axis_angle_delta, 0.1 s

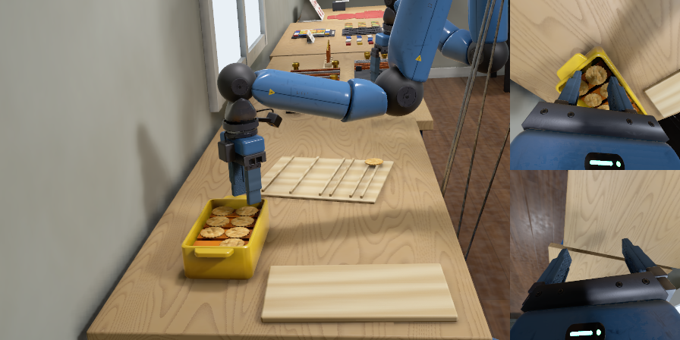R 332 -345 160, 11 -6 -99, 72 70 4, 94. L 425 449 90, 0 0 -100, -83 56 0, 49. Base. Camera -137 1526 568, 42 -84 -33, -90 -42 -7

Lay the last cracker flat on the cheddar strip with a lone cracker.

right position: 0.0 0.0 0.0
left position: -1.3 -3.8 0.6; rotation: -0.05 0.06 1.00 0.5
base: 0.0 0.0 0.0
